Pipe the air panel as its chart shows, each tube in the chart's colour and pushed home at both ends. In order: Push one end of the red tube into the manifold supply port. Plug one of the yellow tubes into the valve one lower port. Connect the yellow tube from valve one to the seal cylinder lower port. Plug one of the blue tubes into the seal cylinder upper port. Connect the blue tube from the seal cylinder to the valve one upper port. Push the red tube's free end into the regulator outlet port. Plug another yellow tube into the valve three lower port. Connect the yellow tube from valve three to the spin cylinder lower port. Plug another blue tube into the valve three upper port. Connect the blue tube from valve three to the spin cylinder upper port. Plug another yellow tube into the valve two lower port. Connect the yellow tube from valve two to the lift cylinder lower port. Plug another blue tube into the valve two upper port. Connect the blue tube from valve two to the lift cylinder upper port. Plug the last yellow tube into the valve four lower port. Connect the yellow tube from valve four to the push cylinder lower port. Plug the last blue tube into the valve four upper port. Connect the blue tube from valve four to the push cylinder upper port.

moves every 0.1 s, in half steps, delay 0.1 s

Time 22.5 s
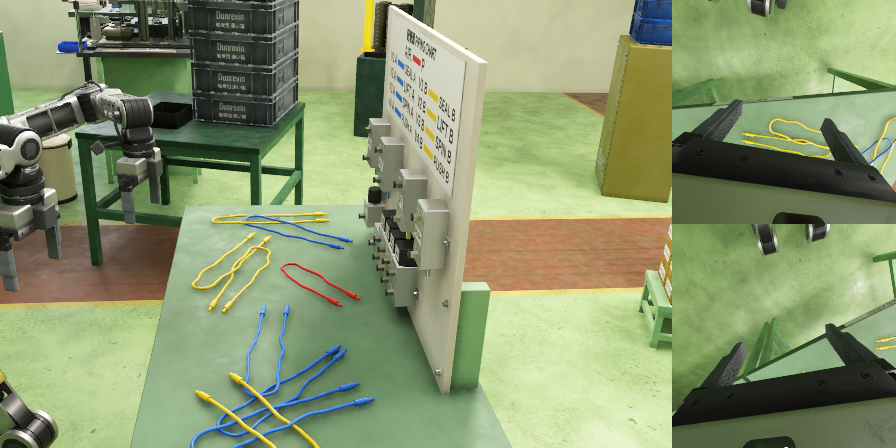C523 R384640508500600500520500598110e348598447 L404650600500600500520500598110e364605659

hold
R500494500 L500494500
R500482500e500482500 L500482500e500482500
R500466500e500464500 L500466500e500464500
R500454500e500454500 L500454500e500456500
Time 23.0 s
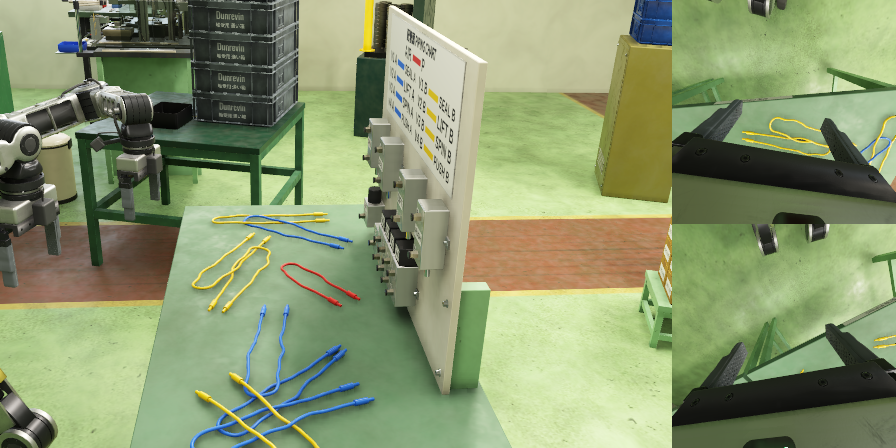C523 R384637508500600500520500598110e348596447 L404647600500600500520500598110e364604659

R500448500e501454502 L500448500e502454499
R500450500e501454502 L500450500e500454500
R500456500e500456500 L500454500e500456500
R500462500e500458500 L500464500e500458500
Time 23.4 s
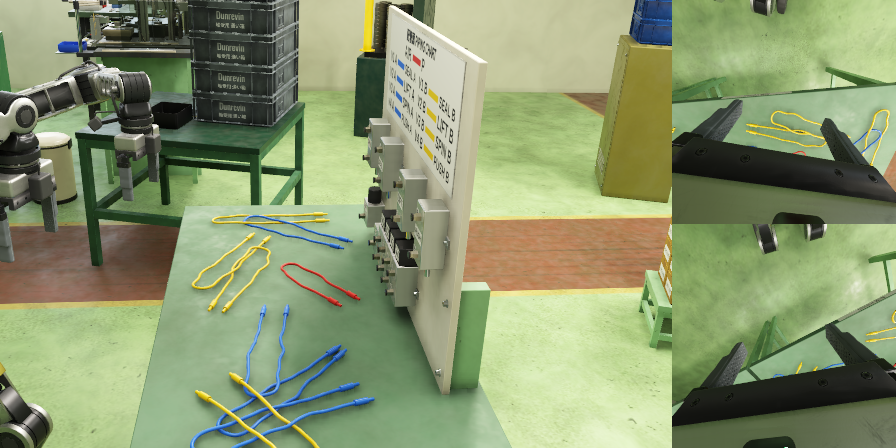C523 R384626508500600500520500598110e348586447 L404636600500600500520500598110e364594659

R500476500e499468498 L500478500e498466501
L500492500
R500500500
hold
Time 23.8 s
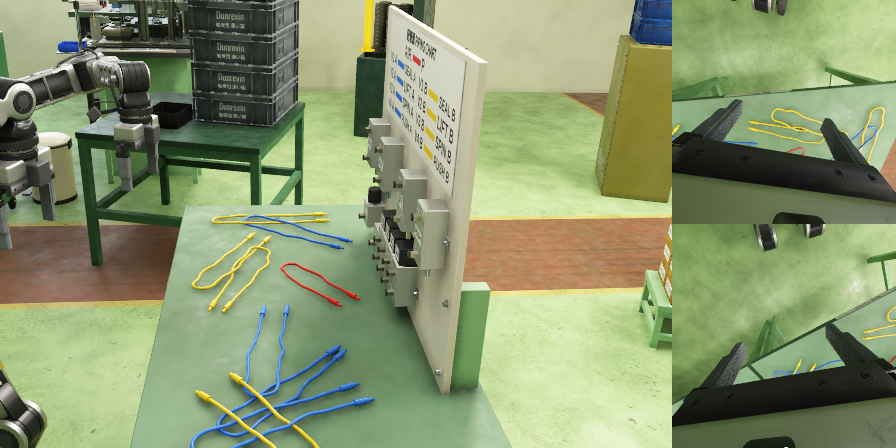C523 R384622508500600500520500598110e348580447 L404632600500600500520500598110e364587659

hold
hold
B500500502
B500500511
B500500524
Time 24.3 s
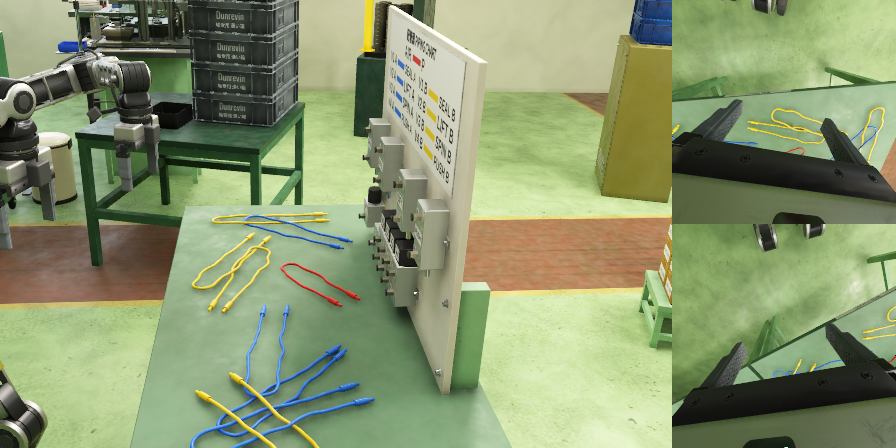C523 R384622508500600500520500598110e348580447 L404631601500600500520500598110e363587659

L499500503 B500500538
B500500550
R501500502 B500500560
L498500501 B500500568
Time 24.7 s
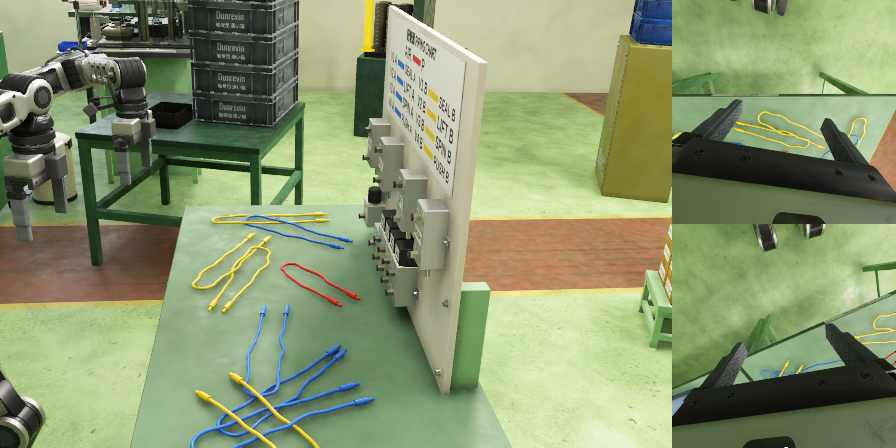C523 R388622518500600500509500600110e359580454 L398631612500600500509500600110e351587666

R499500503 B500500572
B500500573
B500500570
B500500565
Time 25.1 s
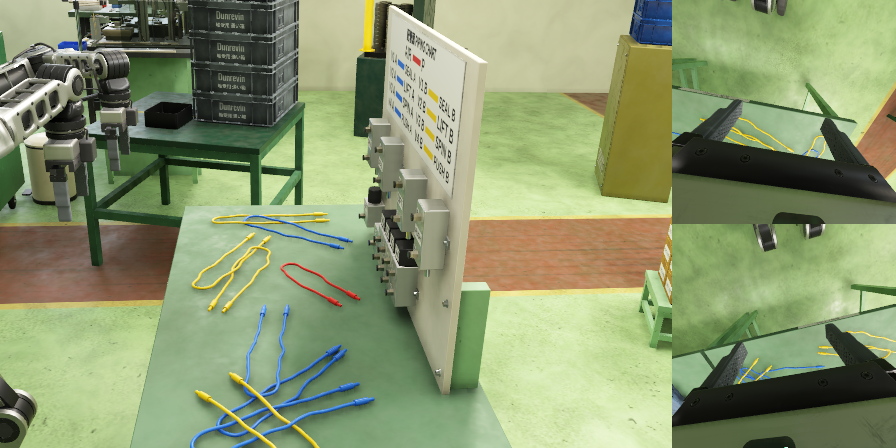C523 R393622540500600500488500599110e378580470 L383632634500600500488500599110e325587676

B500500558
B500500548
B500500536
R501500497 L502498499 B500500522
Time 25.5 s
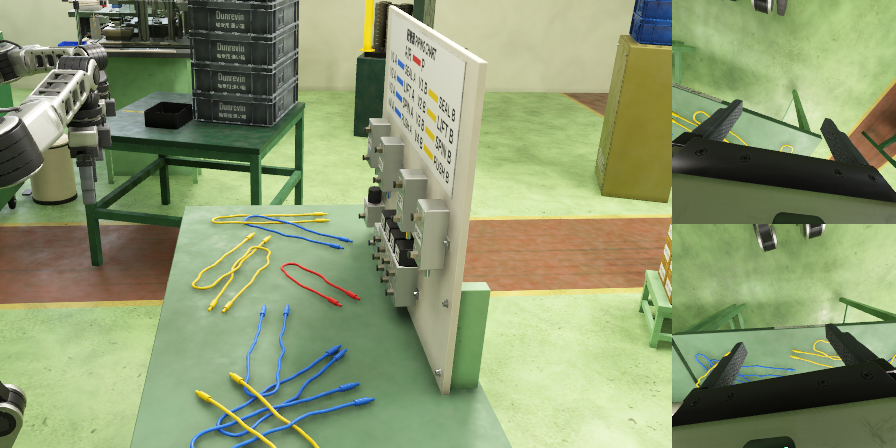C523 R393622558500600500470500596110e391580487 L366632648500600500470500595110e302587680

B501500508
R501500497 L504500498 B506500498
B516500492
B527500489
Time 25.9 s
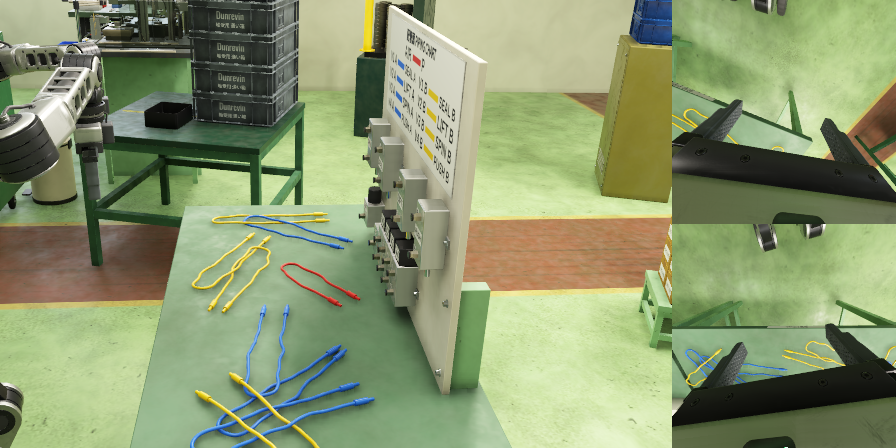C523 R393621561500600500467500594110e394580491 L364631651500600500467500594110e299587681

L503502501 B538500486
B547499482
B554499479
B559499477
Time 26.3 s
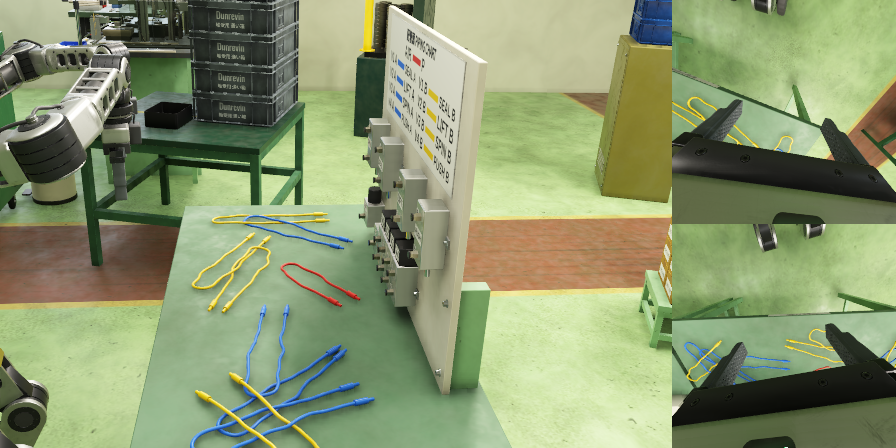C523 R408621562500600500471500596110e406580491 L382631653500600500471500596110e319587685

R502500499 B563498475
L502500499 B566498474
B566498474
B565499475
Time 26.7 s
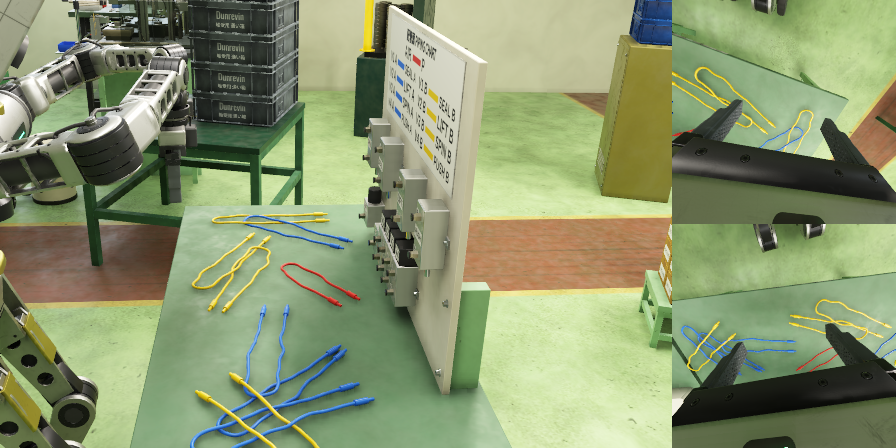C523 R435621561500600500478500598110e427580491 L416631654500600500478500598110e355587691

B561499476
B556499478
B550499480
B542499483
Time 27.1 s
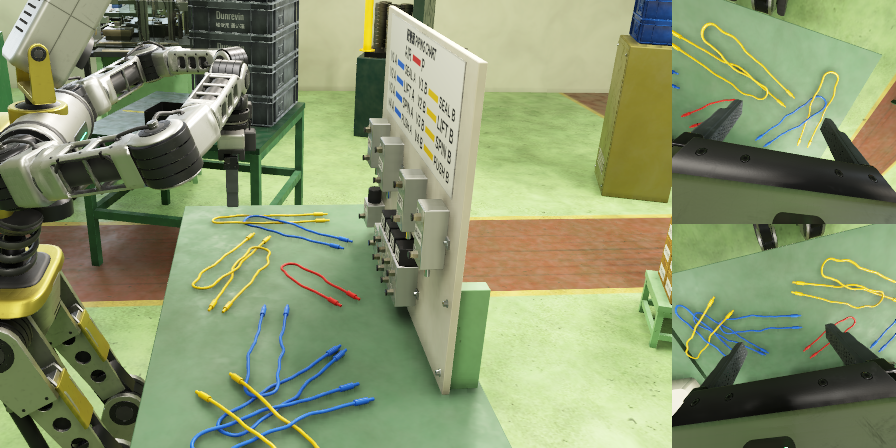C523 R462622559500600500486500599110e448580489 L450631652500600500485500599110e391587694

R498500501 L498500501 B533499487
B523500491
B512500495
hold
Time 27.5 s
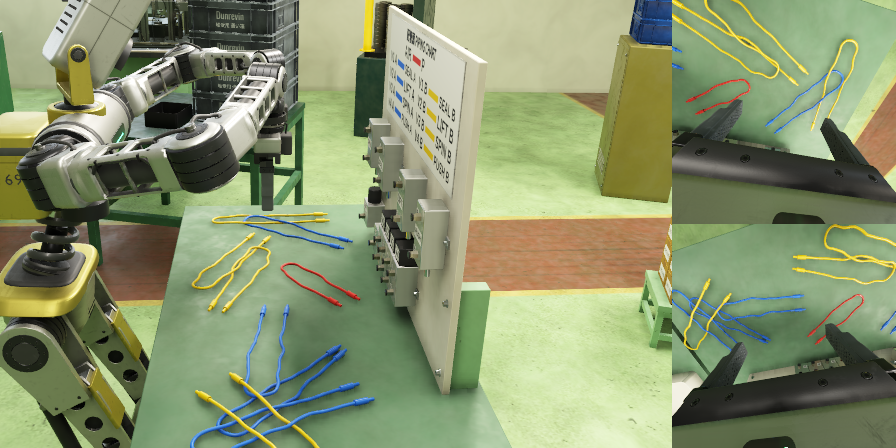C523 R477622556500600500490500599110e460580487 L468632650500600500489500599110e412587694

hold
hold
hold
hold
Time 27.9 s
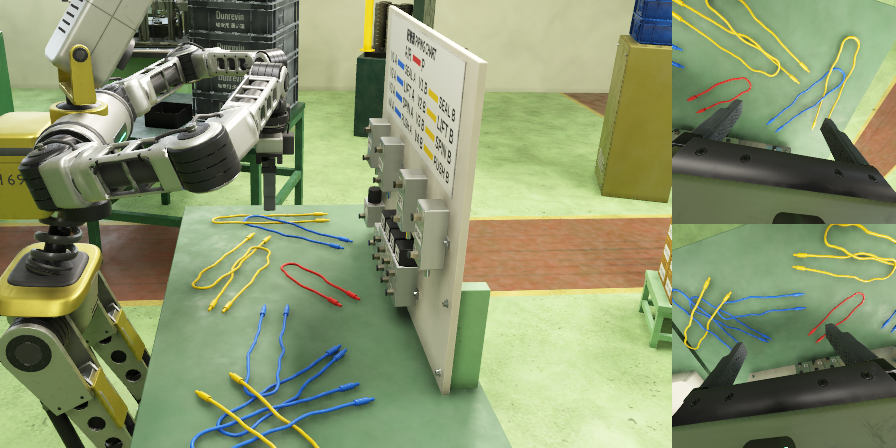C523 R477621556500600500490500599110e461580487 L469631650500600500490500599110e413587694

hold
R500502496503506501460 L499502498497494499460
R504504489508514503460 L497504499493486499460
R507506481516526506460 L496506495484474498460
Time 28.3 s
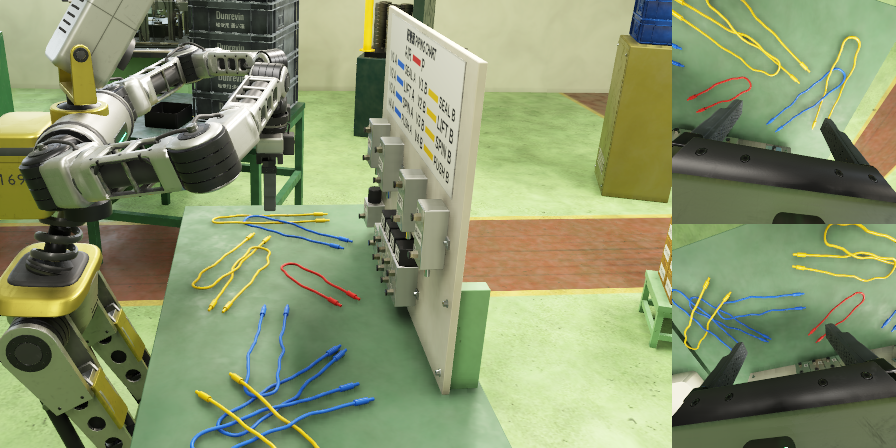C523 R477622556500600500492499600098e461580486 L469632650500600499488501599104e412587694

R510508474521536508460 L495508494477462497460
R511510466525546511468 L495508494472452497462
R511508462527552512500 L493508494469448499500
R511508460528556514500 L493506494467446500500
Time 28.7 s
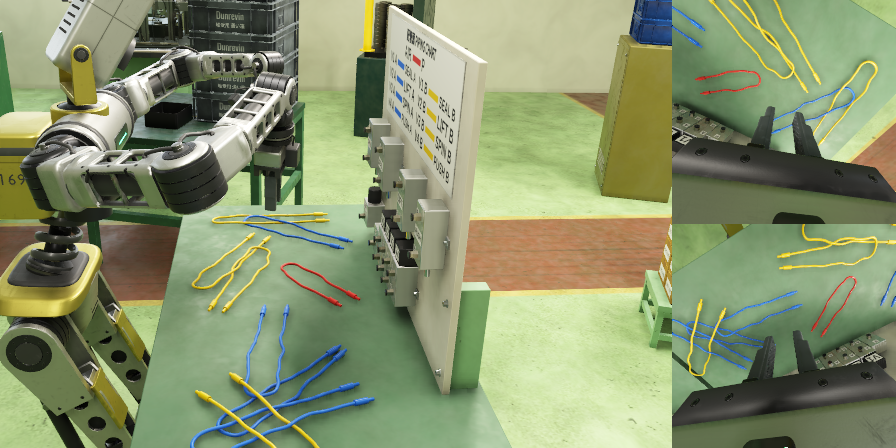C523 R479623550496599516518485597026e456585476 L468633649504599484462516591026e406591697

R510506458529556515500 L496500495468444501500
R512504457529556515500 L497498499467444504500
R512502457529554515500 L498496501467444504500
R510502458529554515500 L499492503466446507500
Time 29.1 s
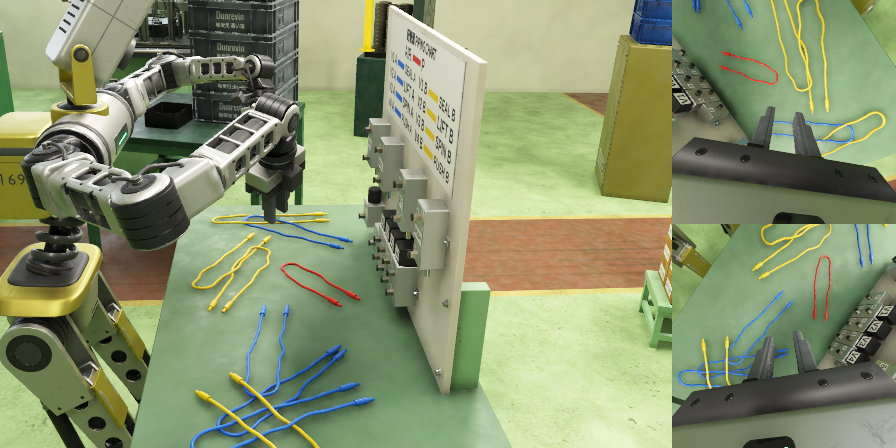C523 R481625541498592539558470575026e445592461 L467634648514592464429535561026e396595700

R509500456529554515500e429514449 L500490504466446507500
R508498455527554516500 L501488506466446507500
R507496453529554515500 L498486510465446509500
R506496451530554517500 L500484515463448510500
